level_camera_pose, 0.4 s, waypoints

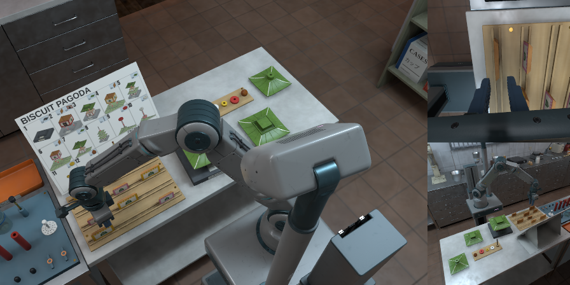R -337 1108 500, 1 100 0, -58 0 81, 24. Base. Camera 1195, -1 82 58, 100 1 0
R416777375501600500442500581024 B500500500

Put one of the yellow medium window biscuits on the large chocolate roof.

R412779372500600500445500584024
